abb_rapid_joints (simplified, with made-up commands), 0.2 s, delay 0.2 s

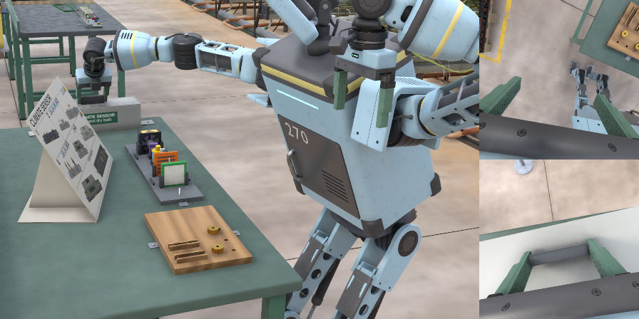R joints 121 75 -109 39 -105 71 -115, 378 -874 109, -6 -47 -88, -99 12 1, 79. L joints 30 118 35 116 -44 110 -138, 282 368 402, 0 0 -100, 0 -100 0, 110. Torso joints 437. Base. Camera 1077 1249 754, -49 -79 -36, -86 51 4
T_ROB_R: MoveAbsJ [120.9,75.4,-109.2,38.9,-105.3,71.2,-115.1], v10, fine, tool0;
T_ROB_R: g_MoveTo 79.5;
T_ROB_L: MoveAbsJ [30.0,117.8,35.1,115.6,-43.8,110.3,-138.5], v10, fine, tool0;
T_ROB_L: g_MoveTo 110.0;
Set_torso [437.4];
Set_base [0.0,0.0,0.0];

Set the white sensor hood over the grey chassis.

T_ROB_R: MoveAbsJ [129.9,81.7,-106.8,48.6,-112.6,76.9,-119.7], v300, fine, tool0;
T_ROB_R: g_MoveTo 69.8;
T_ROB_L: MoveAbsJ [30.2,117.6,35.1,115.7,-43.9,110.5,-138.4], v10, fine, tool0;
Set_base [0.0,-0.1,0.0];
